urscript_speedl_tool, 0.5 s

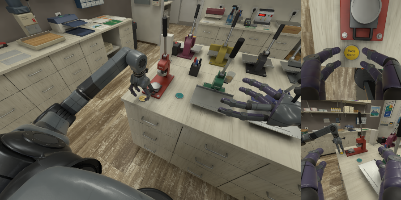R 326 320 337, -64 18 75, 76 -1 65, 151, tips 22 -87 176, 22 87 176, -22 87 176, -22 -87 176. L -54 549 581, 4 99 14, 89 3 -46, 59, tips 22 40 176, 22 -39 176, -22 -39 176, -22 39 176. Camera 1458, 0 72 69, 100 0 0

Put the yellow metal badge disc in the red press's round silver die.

speedl(in_tool([0.000, 0.000, 0.000, 0.00, 0.00, 0.00]), a=5) # right
rq_move(0) # right
set_thumb([0.000, 0.000, 0.000]) # right
set_index([0.000, 0.000, 0.000]) # right
set_middle([0.000, 0.000, 0.000]) # right
set_ring([0.000, 0.000, 0.000]) # right
speedl(in_tool([0.002, 0.007, 0.061, -0.05, -0.26, 0.00]), a=5) # left
rq_move(154) # left
set_thumb([0.000, 0.000, 0.000]) # left
set_index([0.000, 0.000, 0.000]) # left
set_middle([0.000, 0.000, 0.000]) # left
set_ring([0.000, 0.000, 0.000]) # left
